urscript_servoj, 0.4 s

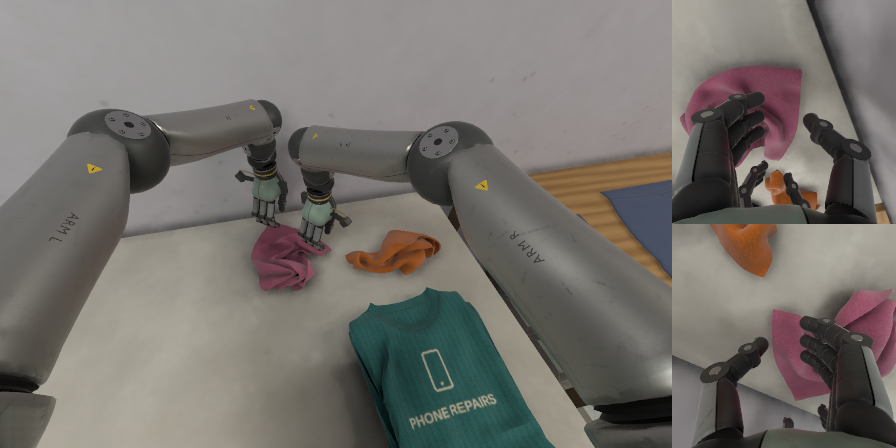R joints 95 -12 -126 48 -64 28 11, 626 40 67, -1 1 -100, -81 59 1, 36, tips 0 -28 145, 23 26 147, 0 26 147, -23 26 146. L joints 96 8 -127 46 -66 30 -71, 692 175 86, -1 0 -100, 92 -40 -1, 45, tips 0 32 145, 23 -30 147, 0 -31 147, -23 -30 146. Torso joints 740. Base. Head 0 48. Camera 136 1 665, 67 0 -75, 0 -100 0
servoj([1.6565, -0.2094, -2.1941, 0.8325, -1.1170, 0.4877, 0.1926]) # right
rq_move(182) # right
set_thumb([0.000, -0.028, 0.145]) # right
set_index([0.023, 0.026, 0.147]) # right
set_middle([0.000, 0.026, 0.147]) # right
set_ring([-0.023, 0.026, 0.146]) # right
servoj([1.6811, 0.1387, -2.2253, 0.8059, -1.1553, 0.5161, -1.2395]) # left
rq_move(164) # left
set_thumb([0.000, 0.032, 0.145]) # left
set_index([0.023, -0.030, 0.147]) # left
set_middle([0.000, -0.031, 0.147]) # left
set_ring([-0.023, -0.030, 0.146]) # left
set_torso([0.740])
set_base([0.000, 0.000, 0.0000])
set_head([-0.0016, 0.8371])

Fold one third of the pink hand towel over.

servoj([1.6401, -0.2208, -2.1968, 0.8023, -1.1205, 0.4886, 0.2128]) # right
set_thumb([0.000, -0.027, 0.145]) # right
set_index([0.023, 0.027, 0.147]) # right
set_middle([0.000, 0.027, 0.147]) # right
set_ring([-0.023, 0.027, 0.146]) # right
servoj([1.6642, 0.1333, -2.2298, 0.7817, -1.1490, 0.5192, -1.2331]) # left
rq_move(165) # left
set_index([0.023, -0.031, 0.147]) # left
set_middle([0.000, -0.030, 0.147]) # left
set_ring([-0.023, -0.031, 0.146]) # left
set_base([0.000, 0.000, 0.0002])
